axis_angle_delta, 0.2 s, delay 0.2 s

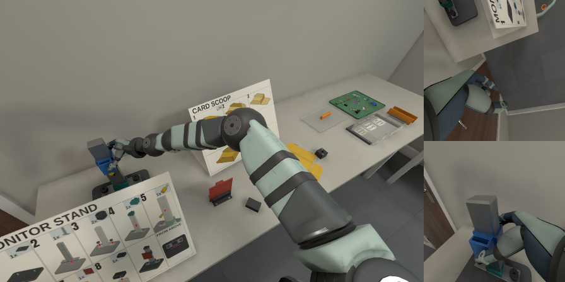R 635 134 190, -6 82 -57, 100 8 2, 69, tips 12 -3 104, 20 79 106, 5 78 105, -8 35 50. L 441 512 352, -46 74 -49, -41 31 86, 17, tips 12 -19 105, 13 -60 105, 6 -37 62, -8 -34 55. Base. Head -23 46. Camera 130 -30 693, 64 -27 -72, -39 -92 0

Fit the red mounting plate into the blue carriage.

right position: 0.0 -0.7 0.4; gripper: 6.8; thumb: 0.0 0.2 0.1; index: 0.0 0.0 0.0; middle: 0.0 0.0 0.0; ring: 0.0 -0.1 0.4
left position: 0.0 0.0 0.0; thumb: 0.0 0.0 0.0; index: 0.0 0.0 0.0; middle: 0.0 0.0 0.0; ring: 0.0 0.0 0.0
base: 0.0 0.0 0.0
head: 0.1 0.0
